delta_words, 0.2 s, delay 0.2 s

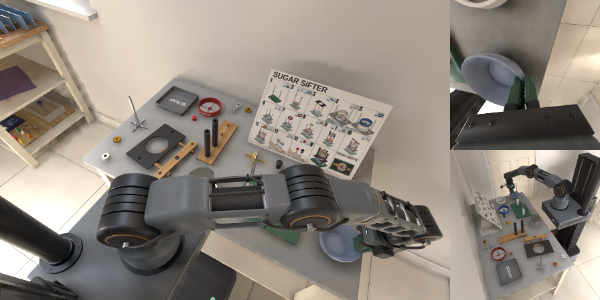R 433 691 207, -20 98 4, 96 20 -20, 6. Base. Camera 741, 4 78 62, 100 -5 0

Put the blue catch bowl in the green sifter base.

R left 20 up 43 away 62 tipaway 0 close 6 B500500500
